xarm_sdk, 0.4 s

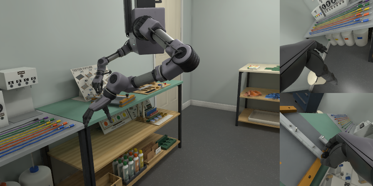R 316 -450 75, 0 -1 -100, 43 90 -1, 28, tips 15 25 124, 22 68 125, 5 68 125, -11 40 66, -27 38 59. L 320 390 133, 0 0 -100, -100 0 0, 96, tips 15 12 123, 26 -105 124, 5 -106 125, -16 -106 122, -40 -102 103. Base. Camera 284 1428 541, -15 -95 -26, -98 17 -4
right.set_servo_cartesian([315.8, -449.8, 75.0, -179.6, 0.2, 154.5])
right.set_gripper_position(245)
right.move_thumb(15.3, 25.3, 124.1)
right.move_index(22.4, 68.0, 125.2)
right.move_middle(5.0, 68.1, 125.2)
right.move_ring(-11.3, 39.7, 65.6)
right.move_little(-27.1, 37.8, 59.4)
left.set_servo_cartesian([320.1, 389.6, 133.1, 180.0, 0.0, -90.0])
left.set_gripper_position(850)
left.move_thumb(15.0, 12.0, 123.1)
left.move_index(25.9, -105.4, 124.4)
left.move_middle(5.0, -106.2, 125.3)
left.move_ring(-16.1, -106.3, 121.7)
left.move_little(-39.7, -102.0, 103.2)
base.move(0.0, 0.0, 0.0)

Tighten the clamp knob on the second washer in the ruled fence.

right.set_servo_cartesian([315.4, -450.2, 75.4, -179.9, -0.3, 191.9])
right.set_gripper_position(251)
right.move_thumb(15.3, 25.2, 124.1)
right.move_index(22.1, 67.8, 125.2)
right.move_middle(5.0, 67.9, 125.2)
right.move_ring(-11.5, 39.6, 64.9)
right.move_little(-27.3, 37.7, 59.5)
left.set_servo_cartesian([320.4, 389.7, 133.4, 180.0, 0.0, -90.0])
base.move(0.0, -0.2, 0.0)
